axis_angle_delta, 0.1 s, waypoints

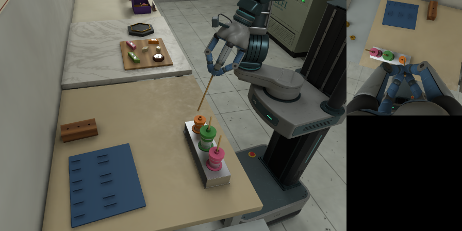R 435 51 297, 43 6 -90, -53 -79 -30, 3, tips 0 -10 157, 12 0 156, 0 12 156, -10 0 156. Base. Camera 816 672 735, -27 -70 -67, -94 34 2

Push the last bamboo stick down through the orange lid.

position: -1.6 0.7 -0.1; rotation: -0.01 0.88 0.48 1.6; gripper: 0.0; thumb: 0.0 0.0 -0.1; index: -0.2 0.0 -0.1; middle: 0.0 -0.3 -0.1; ring: 0.2 0.0 -0.1
base: 0.1 0.0 0.0
